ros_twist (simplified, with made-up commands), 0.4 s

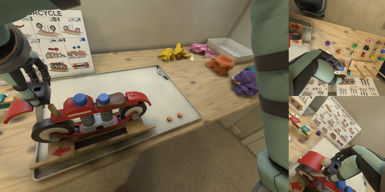R 476 67 249, -3 4 -100, 99 -11 -4, 40, tips 12 13 106, 21 65 106, 3 66 106. L 497 316 310, 48 83 -26, 13 23 97, 23, tips 13 -22 105, 18 -57 106, 3 -58 105. Base. Head -25 31. Camera 238 -37 452, 58 -37 -73, -41 -90 13

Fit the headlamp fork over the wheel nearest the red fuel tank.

right_twist: {linear: {x: -0.003, y: 0.001, z: -0.015}, angular: {x: -0.01, y: 0.00, z: 0.00}}
right_gripper: {position: 0.025}
right_thumb: {thumb_x: 0.000, thumb_y: 0.000, thumb_z: 0.000}
right_index: {index_x: 0.000, index_y: 0.000, index_z: 0.000}
right_middle: {middle_x: 0.000, middle_y: 0.000, middle_z: 0.000}
left_twist: {linear: {x: 0.000, y: 0.000, z: 0.000}, angular: {x: 0.00, y: 0.00, z: 0.00}}
left_gripper: {position: 0.024}
left_thumb: {thumb_x: 0.000, thumb_y: 0.000, thumb_z: 0.000}
left_index: {index_x: 0.000, index_y: 0.000, index_z: 0.000}
left_middle: {middle_x: 0.000, middle_y: 0.000, middle_z: 0.000}
cmd_vel: {linear: {x: 0.000, y: 0.000}, angular: {z: 0.000}}
head: {pan: 0.00, tilt: 0.00}
